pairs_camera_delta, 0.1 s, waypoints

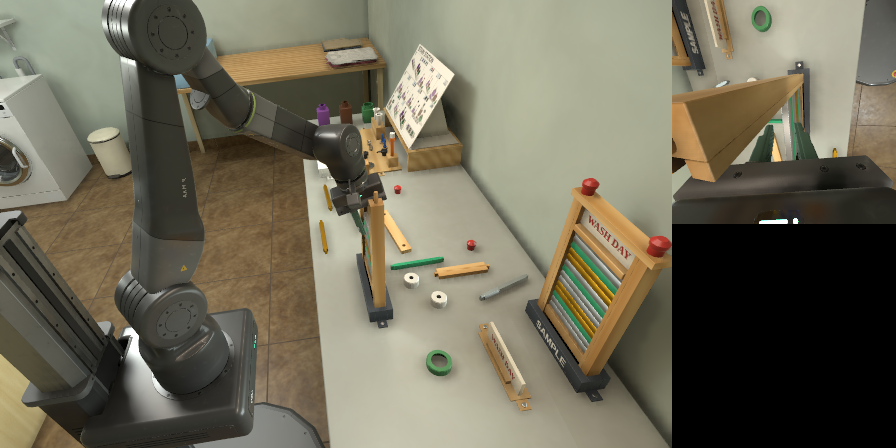R 80 5 905, 33 72 61, -94 33 12, 28. Base. Camera 814, -9 -78 -62

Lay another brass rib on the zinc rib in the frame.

position x=-38 y=-34 z=+13 rotation rx=-0.1 ry=-0.1 rz=+0.1 | base forward=+0 left=+0 turn_left=+0.0
